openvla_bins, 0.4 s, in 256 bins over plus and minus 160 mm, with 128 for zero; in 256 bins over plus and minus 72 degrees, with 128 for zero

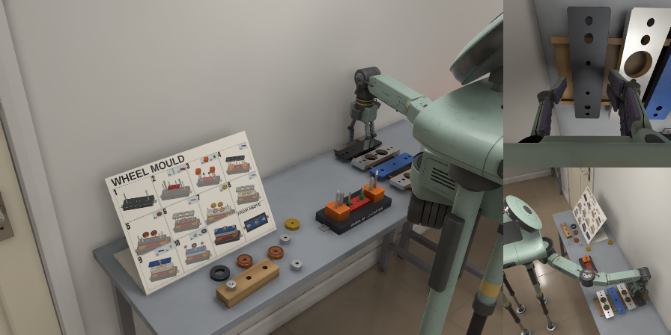R 400 -99 1784, 0 86 51, 64 39 -67, 69. Base. Camera 865, 0 -86 -50

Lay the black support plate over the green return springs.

128 138 134 128 128 128 147 128 128 128
